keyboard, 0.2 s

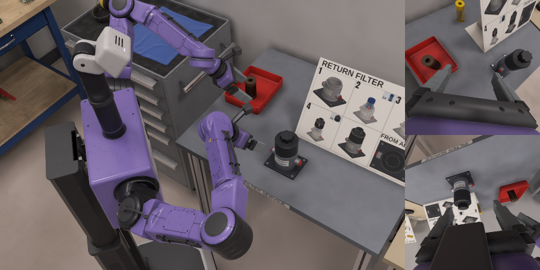R 21 1057 880, 43 79 43, -71 0 71, 94. L 24 1059 1108, 61 79 6, 10 0 -99, 94. Base. Camera 1269, -9 75 65, 99 11 0

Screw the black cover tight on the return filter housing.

esc
